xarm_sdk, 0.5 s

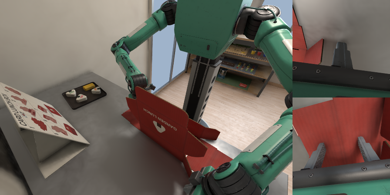R 555 -60 15, 0 0 -100, -1 100 0, 69. L 707 331 24, 2 -39 -92, 100 7 -1, 0. Base. Camera 940 350 570, -58 -54 -62, -68 73 0
right.set_servo_cartesian([555.2, -60.3, 14.8, -180.0, -0.1, -179.7])
right.set_gripper_position(536)
left.set_servo_cartesian([706.7, 331.3, 23.6, -179.4, 23.3, 94.1])
left.set_gripper_position(0)
base.move(0.0, 0.0, 0.0)

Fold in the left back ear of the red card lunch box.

right.set_servo_cartesian([556.0, -60.3, 6.3, -179.9, 0.2, -179.7])
right.set_gripper_position(537)
left.set_servo_cartesian([656.3, 321.0, 20.4, -187.1, 29.0, 101.0])
